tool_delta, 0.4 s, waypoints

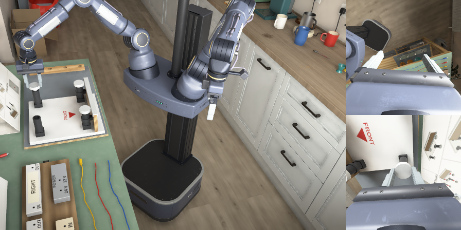R -565 887 1245, 0 100 0, -95 0 -31, 45. L 199 683 908, 0 100 0, -13 0 -99, 110. Base. Camera 1879, 6 63 78, 100 -9 0

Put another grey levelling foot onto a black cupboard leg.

R500500501500500606490 L499500500500500501500 B500500500
